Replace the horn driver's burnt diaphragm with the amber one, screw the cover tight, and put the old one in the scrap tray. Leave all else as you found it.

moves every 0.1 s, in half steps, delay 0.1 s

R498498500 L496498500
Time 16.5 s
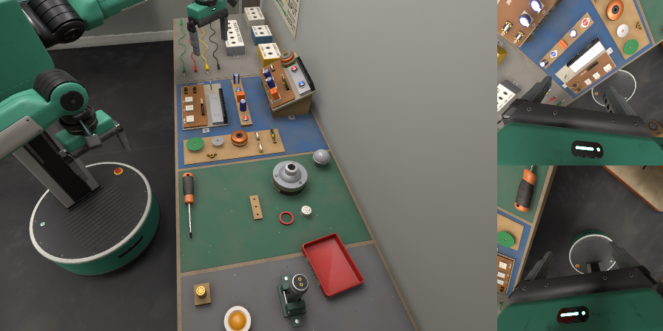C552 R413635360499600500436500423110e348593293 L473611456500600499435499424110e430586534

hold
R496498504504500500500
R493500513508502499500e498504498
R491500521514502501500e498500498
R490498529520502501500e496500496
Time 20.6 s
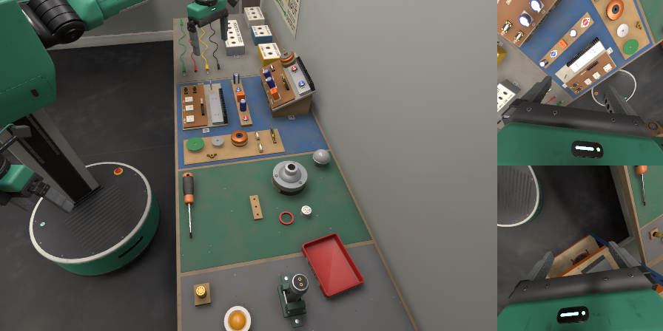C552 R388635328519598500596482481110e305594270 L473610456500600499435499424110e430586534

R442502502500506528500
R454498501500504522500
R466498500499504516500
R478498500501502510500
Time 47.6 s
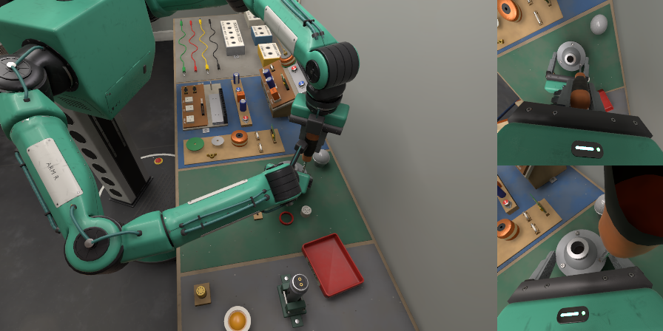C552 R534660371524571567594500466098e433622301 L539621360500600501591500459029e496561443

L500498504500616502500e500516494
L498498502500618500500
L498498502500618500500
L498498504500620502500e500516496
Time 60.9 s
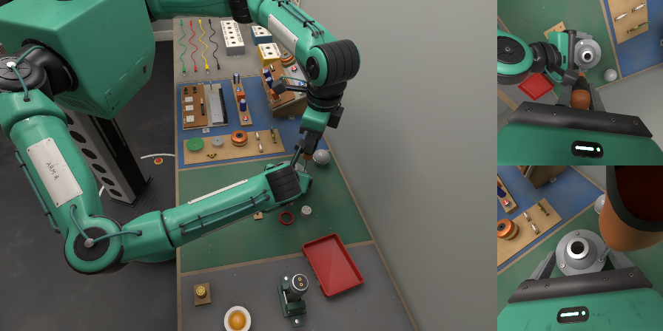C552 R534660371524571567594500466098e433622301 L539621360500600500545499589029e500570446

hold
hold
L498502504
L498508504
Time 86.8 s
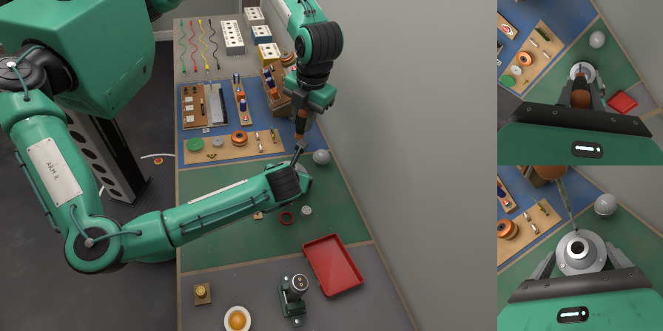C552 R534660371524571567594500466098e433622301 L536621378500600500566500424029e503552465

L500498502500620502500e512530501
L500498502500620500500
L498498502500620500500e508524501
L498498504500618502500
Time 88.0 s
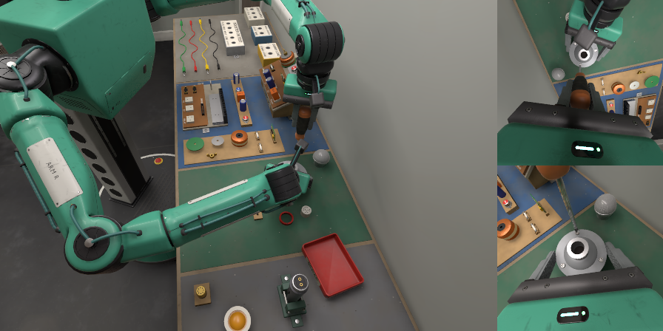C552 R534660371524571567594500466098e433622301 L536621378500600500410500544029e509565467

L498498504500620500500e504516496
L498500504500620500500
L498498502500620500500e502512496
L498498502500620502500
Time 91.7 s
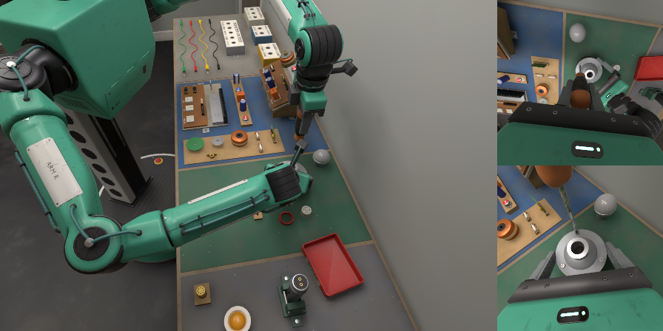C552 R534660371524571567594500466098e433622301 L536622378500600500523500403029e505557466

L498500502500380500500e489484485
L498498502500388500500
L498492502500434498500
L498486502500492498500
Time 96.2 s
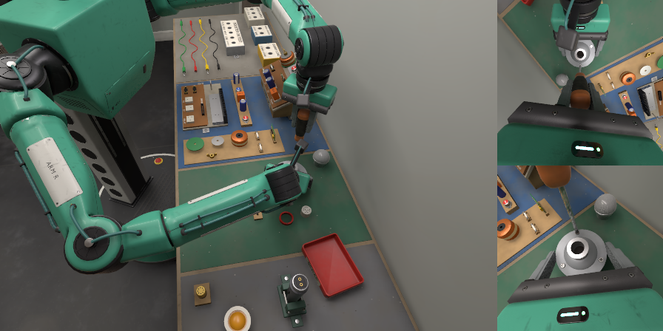C552 R534660371524571567594500466098e433622301 L536622378500600500408500540029e509566467

L498500502500380498500e494488494
L498500504500378498500
L498500504498378498500e496486494
L498500504498380500500
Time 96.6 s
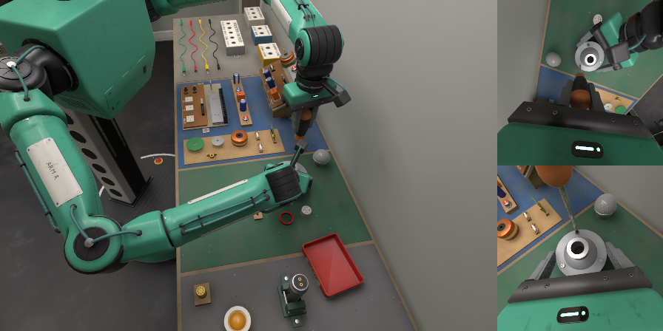C552 R534660371524571567594500466098e433622301 L536622378500600500411500454029e508563467

L498500502500380500500e491486493
L498500502500378500500
L498500502500378498500e491484489
L498500502500380498500
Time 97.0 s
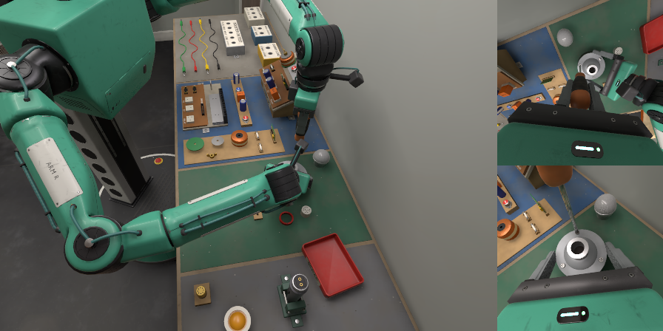C552 R534660371524571567594500466098e433622301 L536622378500600500491500400029e506558466

L498500502500380498500e491484489
L498500502500380498500
L498500502500378498500e489484487
L498498504500388498500
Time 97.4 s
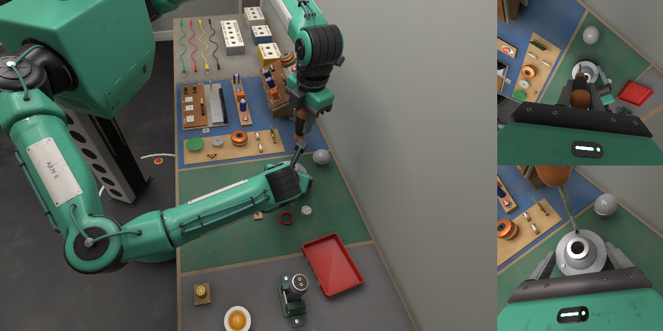C552 R534660371524571567594500466098e433622301 L536622378500600500563500422029e505555465

L498492504500434498500
L498484502500492500500
L498484502500552500500e502506498
L498492502500596500500e506516500
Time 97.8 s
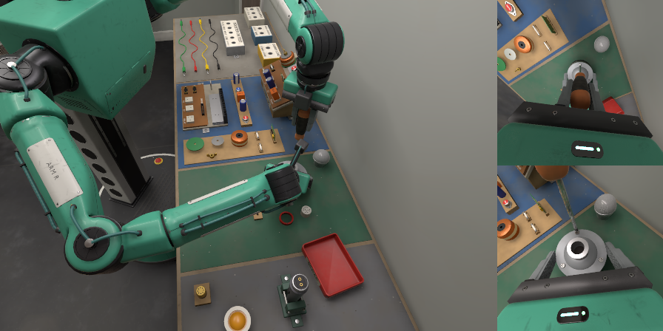C552 R534660371524571567594500466098e433622301 L536621378500600500584500446029e503553465

L498498504500616500500e510524501
L498498504500618502500
L498496502500618502500e512530501
L500498502500618502500e508524497
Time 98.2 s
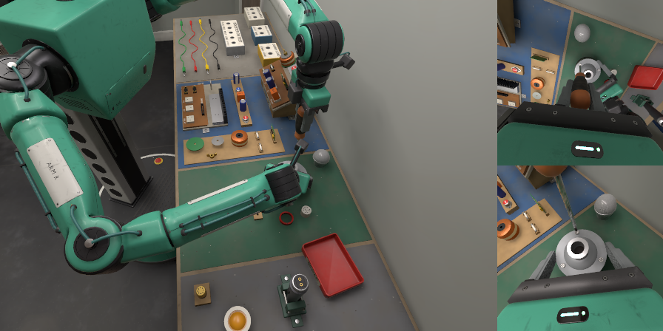C552 R534660371524571567594500466098e433622300 L536620378500600500506500400029e506557466

L498498502500620500500
L498498502500620500500e508524499
L498498502500620502500
L498498502500620502500e506522494
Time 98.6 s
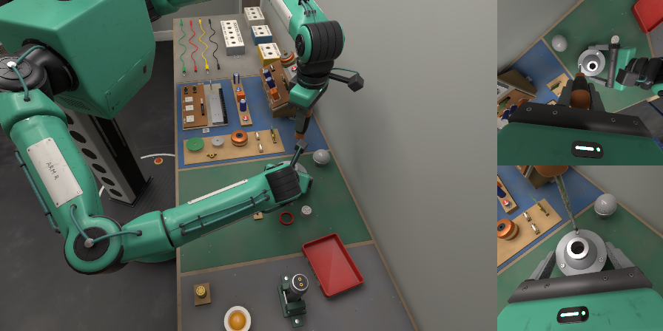C552 R534660371524571567594500466098e433622301 L537620378500600500435500424029e507560467

L498500502500620500500
L498496502500620500500e502514498
L498498502500620500500
L498496502500620500500
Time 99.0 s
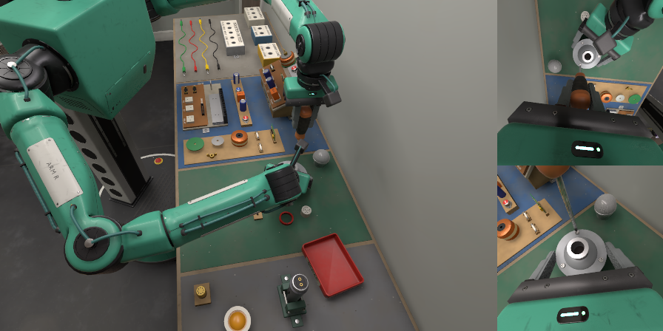C552 R534660371524571567594500466098e433622300 L536620378500600500400500502029e508564467

L496498504500618502500e504518498
L496498504500618502500
L498498502500620500500e502514496
L498498502500620500500
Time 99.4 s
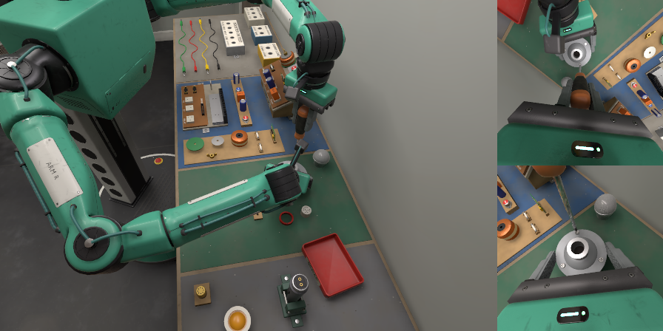C552 R534660371524571567594500466098e433622301 L536621378500600500446500584029e509567467

L498496502500620500500e502514496
L498498504500620500500
L498498504500620502500e502514496
L498498504500612502500
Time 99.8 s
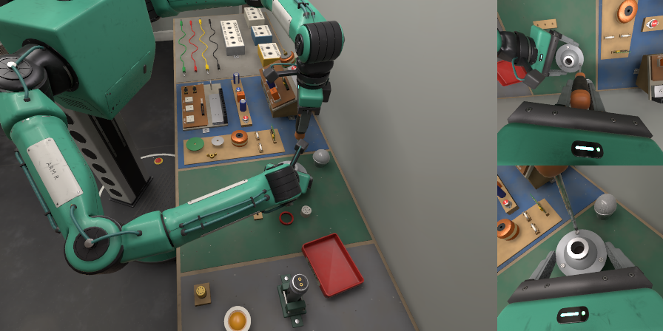C552 R534660371524571567594500466098e433622301 L536620378500600500520500598029e510569468

L498498502498570500500
L498498502498526500500
hold
L498498502500500500500
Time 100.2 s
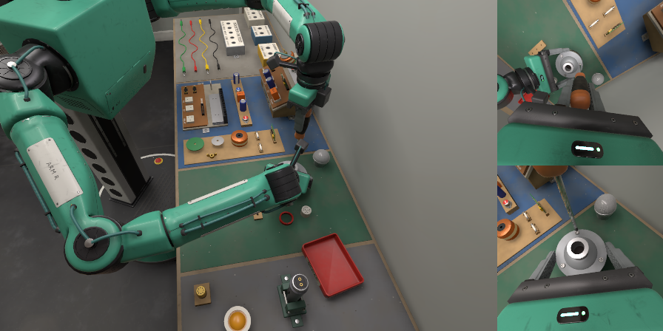C552 R534660371524571567594500466098e433622301 L536620378500600500559500581029e510571468

hold
L498504504
L498508504
L498508504
L498506502500494500500
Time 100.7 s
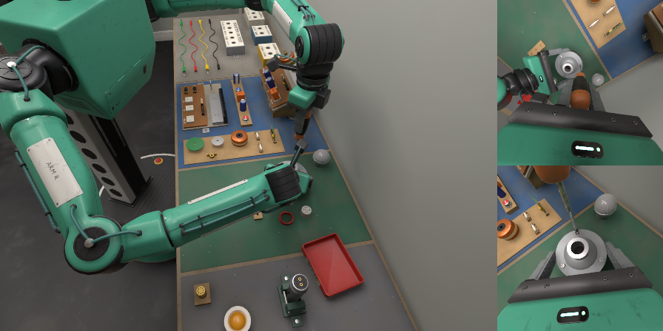C552 R534660371524571567594500466098e433622301 L536622378500600500559500581029e510572468

L498502502500454500500e497496492
L498502502500412500500
L498502502500392498500e498494494
L498502502500388498500
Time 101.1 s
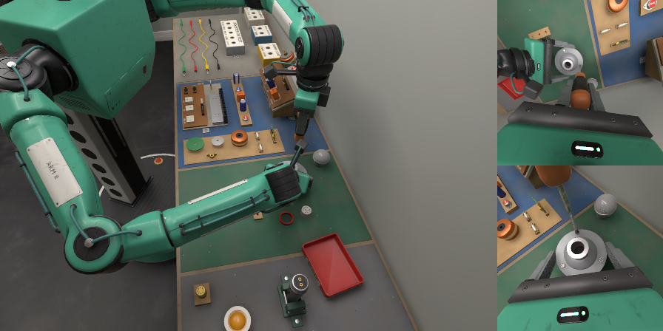C552 R534660371524571567594500466098e433622301 L536622378500600500521500598029e510571468

L498502502500386500500e496490494
L500502502500386500500
L498502502500386500500
L498502502500386500500e496492496
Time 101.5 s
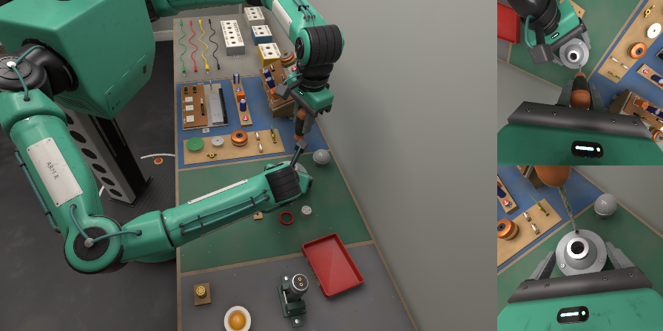C552 R534660371524571567594500466098e433622301 L536622378500600500434500575029e509568468

L498502502500388500500
L498502502500388500500
L498502502500386498500e496492494
L498502502500386498500
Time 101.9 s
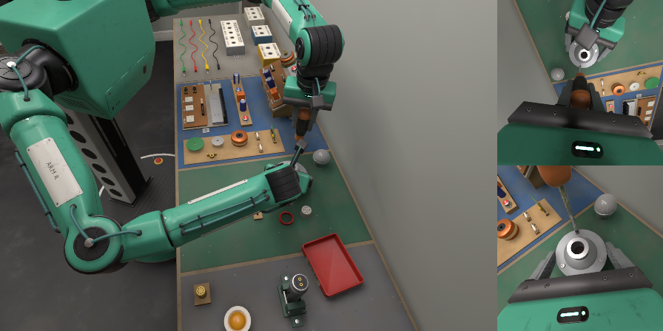C552 R534660371524571567594500466098e433622301 L536622378500600500401500512029e509566467

L498502502500386500500e495490492
L498502504500386500500
L498502504500388498500e495490492
L498502504500388498500
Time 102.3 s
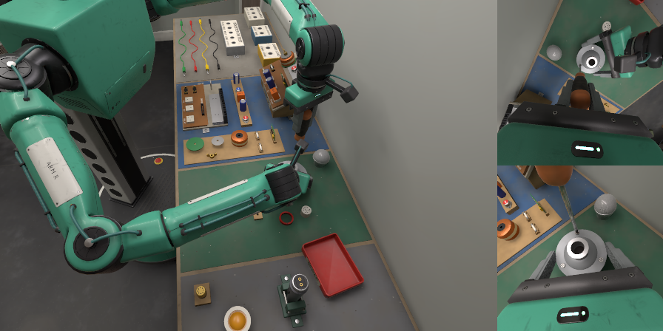C552 R534660371524571567594500466098e433622301 L536622378500600500431500427029e508562467

L498502502500388498500e493488492
L498502502500386500500
L498502502500386498500e491484491
L498502504500388498500
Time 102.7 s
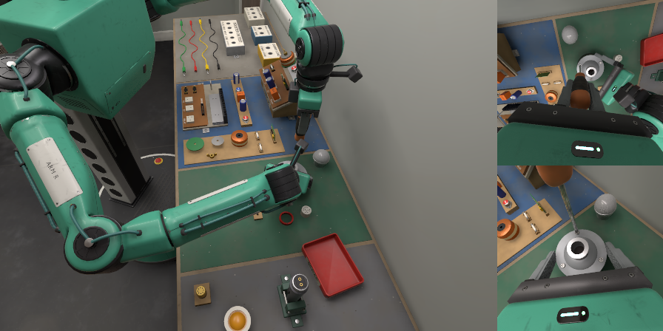C552 R534660371524571567594500466098e433622301 L536622378500600500508500400029e506558466

L498502504500388498500e491486491
L498502504500386500500
L498502502500386500500e489486489
L498500502500394498500
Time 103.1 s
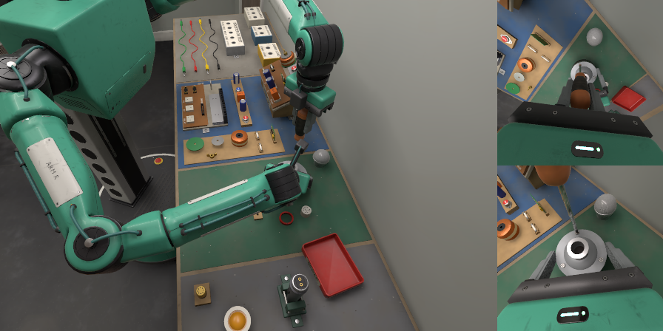C552 R534660371524571567594500466098e433622301 L536622378500600500572500431029e505556466

L496492502500430498500
L496482504500476498500
L498480504500538500500e500502498
L496486504500590500500e506512500
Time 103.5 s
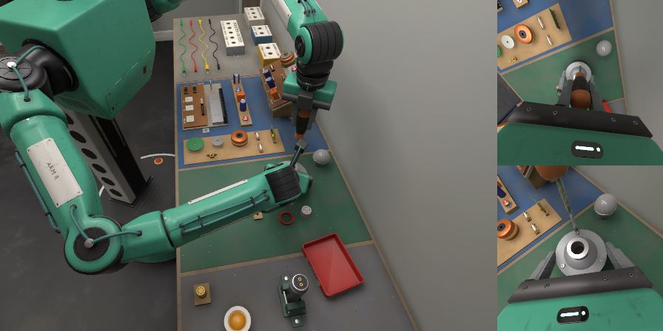C552 R534660371524571567594500466098e433622301 L536620378500600500592500462029e503552465

L492494505500612502500e510520503
L488496507500616502500e513524507
L488498507500616500500e511522509
L484498507500616500500e511522507
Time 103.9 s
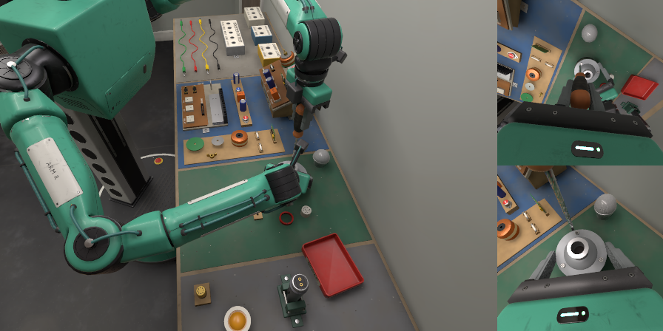C552 R534660371524571567594500466098e433622301 L535619379500600500536500407029e505554467

L480498505500616502500e510522505
L478498502500616502500e508520503
L476498500500616500500e508520499
L474500498500616500500e506518498
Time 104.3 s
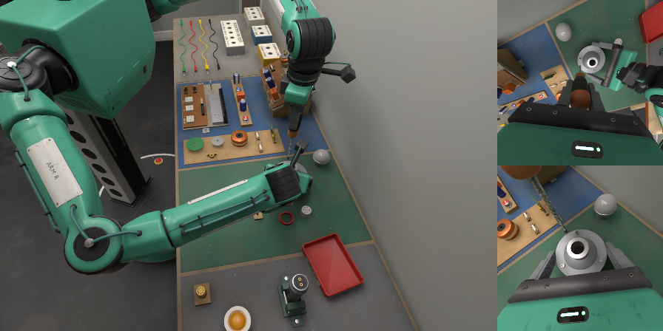C552 R534660371524571567594500466098e433622301 L530619379500600500444500417029e507559470

L474500494500616502500e505522492
L473498488500616502500e503522488
L475500484500616500500e503524482
L479498481500616500500e499518480
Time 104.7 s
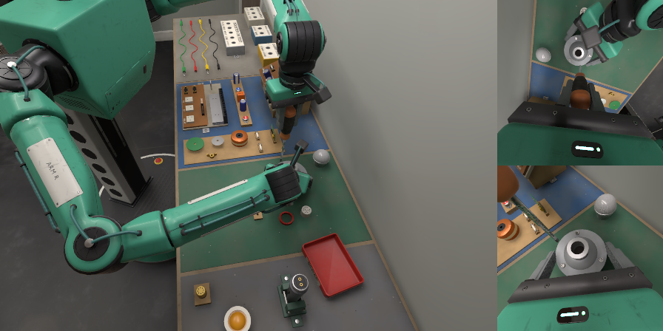C552 R534660371524571567594500466098e433622301 L526620377499600500403500477029e508561469

L483498481500616500500e498520476
L487498481500616500500e498522474
L491500481500616500500e498522474
L495498480500616500500e496518474
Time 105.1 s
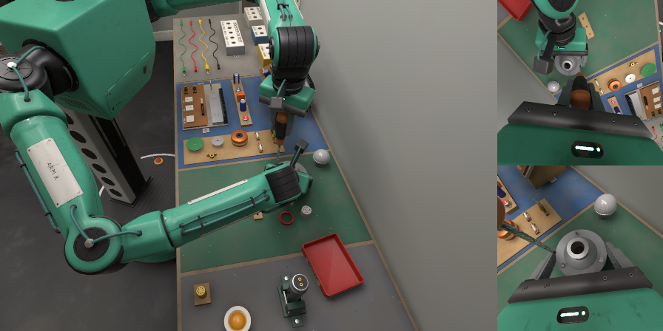C552 R534660371524571567594500466098e433622300 L523620372500600500419500558029e508565465

L497498482500616500500e496520476
L497498486500616500500e497518480
L499498490500618502500e497518482
L499500492500618502500e497516484
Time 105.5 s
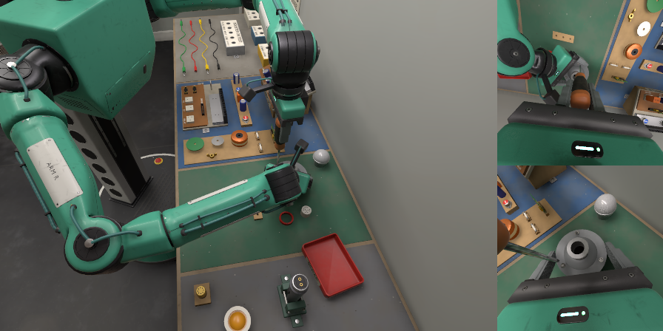C552 R534660371524571567594500466098e433622301 L522620368500600500502500600029e507569460

L500504496500616500500e499516490
L500508498498608500500
L500506502500568500500
L500502502500526500500
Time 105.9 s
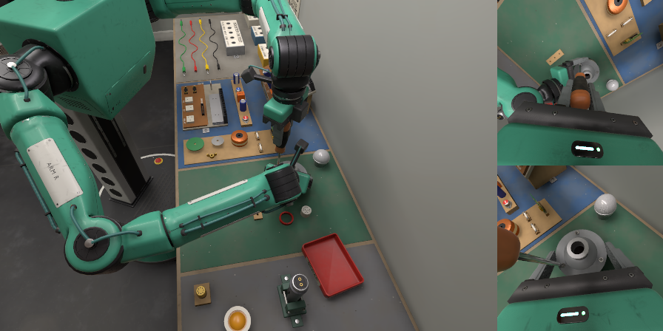C552 R534660371524571567594500466098e433622301 L523622367500600500565500576029e507571459

L498496502
hold
L498498504
L496502502
L494506502
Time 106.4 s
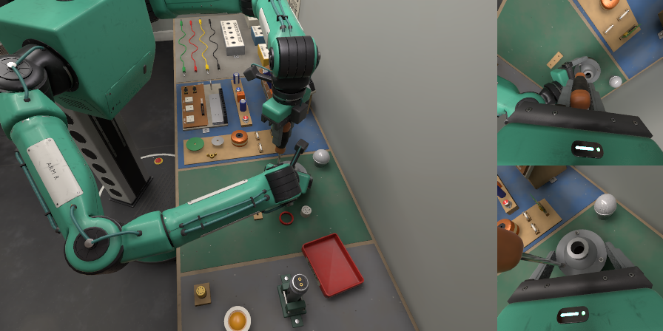C552 R534660371524571567594500466098e433622301 L523622367500600500568500573029e507572459

L496506502
L498504504500492500500
L498504502500452500500e498500496
L498504502500408500500
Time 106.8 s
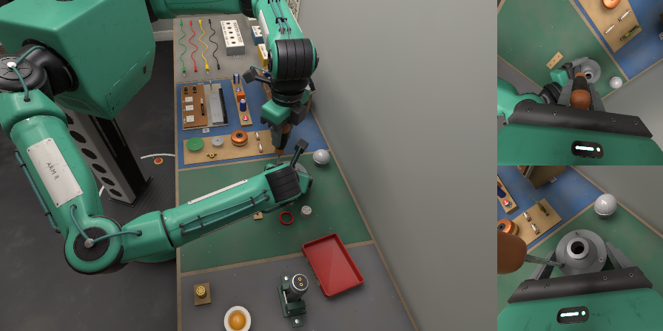C552 R534660371524571567594500466098e433622301 L522623367500600500567500574029e507573459

L498504502500384500500e496492496
L498504502498378500500
L498504502498376500500
L498502502500378500500e496492494
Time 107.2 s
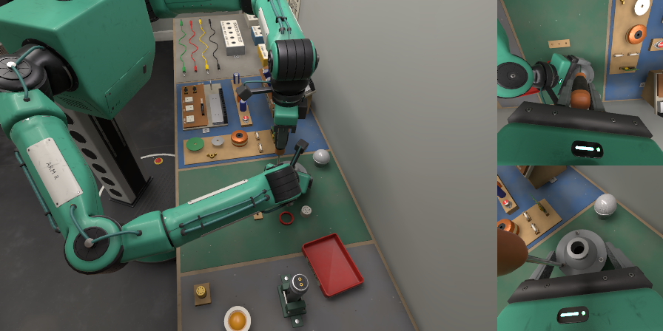C552 R534660371524571567594500466098e433622301 L522623366500600500497500600029e507570459

L498500502500378500500
L498500502500378500500e496490494
L498500502498380500500
L498500502498380500500e496490494
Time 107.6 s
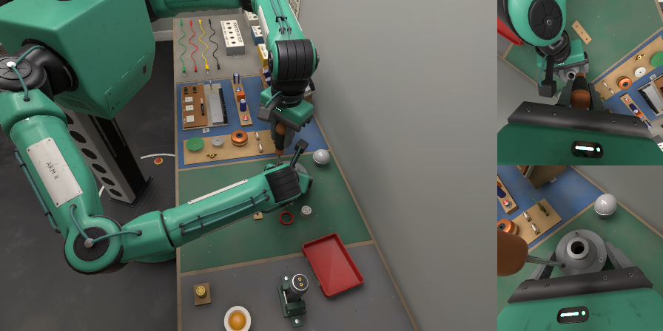C552 R534660371524571567594500466098e433622301 L522623366500600500420500560029e506568459

L498500502500378500500
L498500502500378500500e494490494
L498500502498380500500
L498500502498380500500e496490494
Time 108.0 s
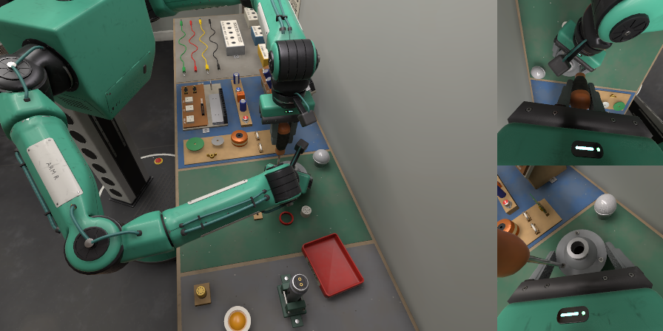C552 R534660371524571567594500466098e433622301 L523623366500600500403500476029e505565458

L498500502498380500500
L496500502498380500500e494484494
L496500502498378500500
L496500502500378500500e491486493
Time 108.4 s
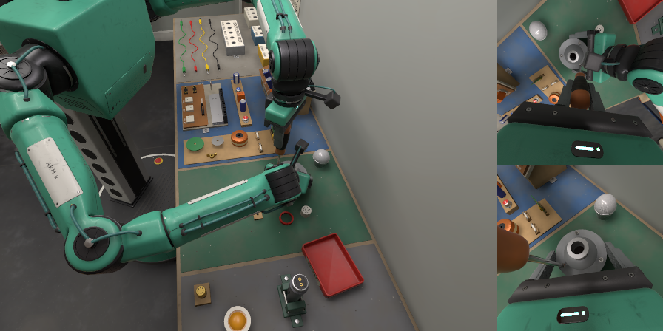C552 R534660371524571567594500466098e433622301 L523623367500600500457500410029e504561458

L496500502500380500500
L496500502498380500500e491484493
L496500504498378500500
L496498504498388500500e489482493
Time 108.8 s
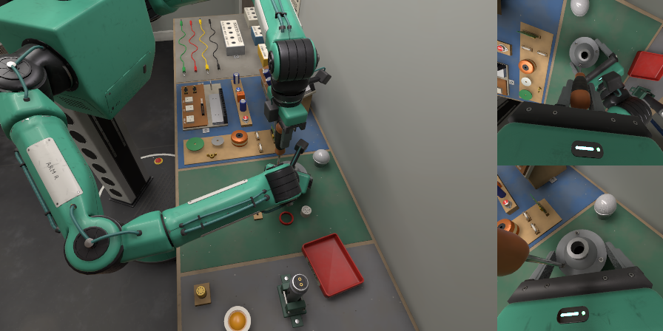C552 R534660371524571567594500466098e433622301 L523623367500600500553500415029e501555457

L496492502500434500500
L498486502500492500500
L498486502500552502500
L500492504500596502500e512526499
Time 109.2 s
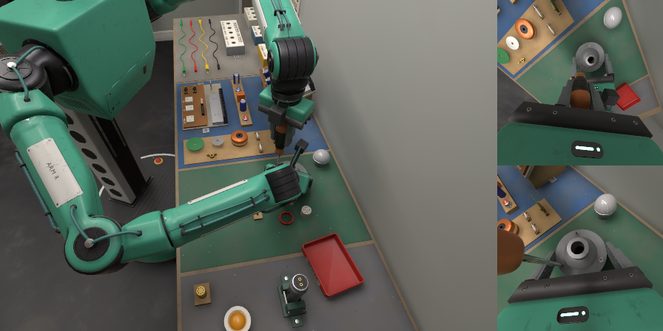C552 R534660371524571567594500466098e433622301 L522622367500600500580500440029e500553457

L500496504500616500500e512526499
L500498502500618500500
L498498502500618502500e508526499
L498498502500620502500
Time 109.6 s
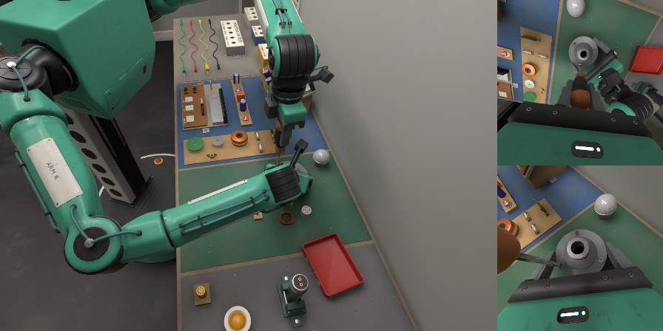C552 R534660371524571567594500466098e433622301 L523621367500600500515500401029e503558458

L498496502500620500500e506520498
L498498502500618500500
L498498502500620500500e506522496
L498498502500620500500
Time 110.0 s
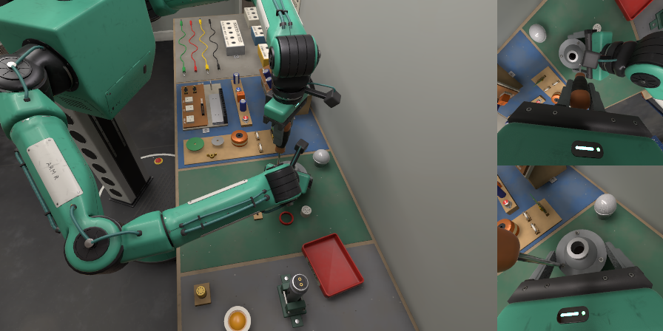C552 R534660371524571567594500466098e433622301 L522621366500600500434500425029e504562458

L498498502500620500500e504518498
L498498502500620502500
L498496502500618500500e504518496
L496498502500618500500
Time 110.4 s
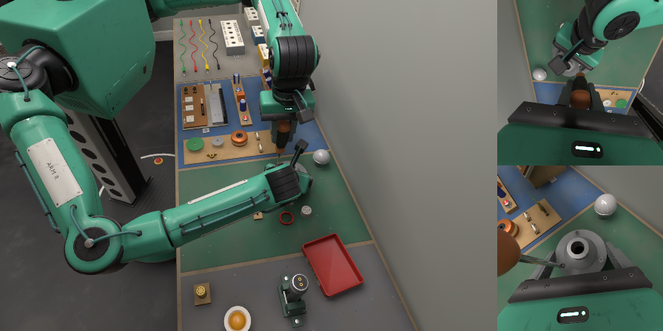C552 R534660371524571567594500466098e433622301 L522621366500600500400500504029e505565459

L496498504500620500500e504516494
L498498504500620500500
L498498504500620500500e502512498
L498498504500620500500
